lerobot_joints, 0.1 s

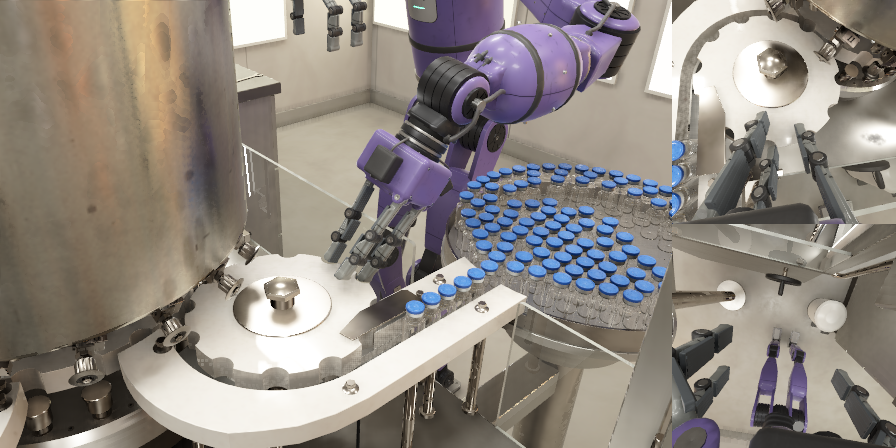R joints 104 37 -64 111 98 -98 97, 404 81 1167, 0 0 -100, 0 -100 0, 128. L joints 44 71 -24 72 81 -56 9, 676 488 1004, 55 -14 -83, 7 -97 21, 31. Torso joints 522. Camera 1108 997 1443, -54 -67 -50, -78 63 0
{"right_j1.pos": 103.5, "right_j2.pos": 36.9, "right_j3.pos": -64.0, "right_j4.pos": 110.6, "right_j5.pos": 98.0, "right_j6.pos": -97.6, "right_j7.pos": 96.7, "right_grip.pos": 100, "left_j1.pos": 44.1, "left_j2.pos": 70.6, "left_j3.pos": -24.4, "left_j4.pos": 72.1, "left_j5.pos": 81.3, "left_j6.pos": -56.4, "left_j7.pos": 9.0, "left_grip.pos": 24, "t1.pos": 521.9}

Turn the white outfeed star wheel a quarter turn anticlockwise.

{"right_j1.pos": 103.4, "right_j2.pos": 37.0, "right_j3.pos": -64.0, "right_j4.pos": 110.5, "right_j5.pos": 98.0, "right_j6.pos": -97.6, "right_j7.pos": 96.4, "right_grip.pos": 100, "left_j1.pos": 44.9, "left_j2.pos": 69.5, "left_j3.pos": -25.8, "left_j4.pos": 75.8, "left_j5.pos": 77.0, "left_j6.pos": -55.5, "left_j7.pos": 18.2, "left_grip.pos": 22, "t1.pos": 521.9}
